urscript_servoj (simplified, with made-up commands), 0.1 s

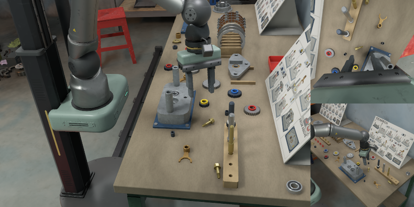R joints 34 14 12 100 -9 61 46, 483 -222 118, 5 -12 -99, -90 -43 1, 50. Torso joints 342. Camera 550 -1071 638, -20 81 -55, 98 18 -9
servoj([0.6015, 0.2516, 0.2097, 1.7429, -0.1617, 1.0649, 0.7984])
rq_move(138)
set_torso([0.342])

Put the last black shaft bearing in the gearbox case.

servoj([0.6015, 0.3356, 0.1947, 1.5972, -0.2017, 1.0756, 0.7457])
